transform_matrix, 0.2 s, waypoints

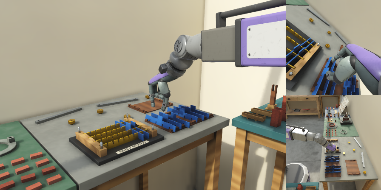R 731 -9 75, 1 0 -100, 99 15 1, 17, tips 15 22 122, 15 73 123, 7 36 86, -9 31 78, -18 32 70. Base. Camera 70 438 337, 83 -49 -27, -51 -86 -1
matrix: -0.148 0.989 0.009 0.731 0.989 0.148 -0.003 -0.009 -0.004 0.008 -1.000 0.075; gripper: 0.017; thumb: 0.015 0.022 0.122; index: 0.015 0.073 0.123; middle: 0.007 0.036 0.086; ring: -0.009 0.031 0.078; little: -0.018 0.032 0.070
base: 0.000 0.000 0.000

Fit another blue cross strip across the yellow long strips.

matrix: -0.148 0.989 0.008 0.738 0.989 0.148 -0.003 -0.062 -0.005 0.007 -1.000 0.075; thumb: 0.015 0.023 0.122; index: 0.015 0.072 0.123; middle: 0.006 0.036 0.087; ring: -0.009 0.031 0.076; little: -0.018 0.033 0.071
